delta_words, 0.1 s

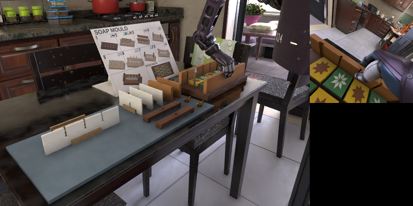R 316 334 1029, 20 96 17, 77 -4 -64, 10, tips 13 26 105, 18 49 106, 4 49 106, -11 48 103, -23 47 92. Base. Camera 1166, 0 42 91, 100 1 0

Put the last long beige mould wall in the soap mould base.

R right 0 tipaway 0 close 10t499509498i499495499m500497499r500499499l500500500 B500500500
